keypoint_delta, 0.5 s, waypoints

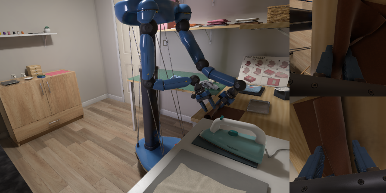R 424 530 1081, 43 83 -37, -63 56 54, 56. L 507 554 1156, -43 82 37, 63 57 -53, 23. Base. Camera 1380, -2 36 93, 100 6 0

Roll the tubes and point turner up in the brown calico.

R497524502514473489523488481 L500500500497497503503502498 B500500500
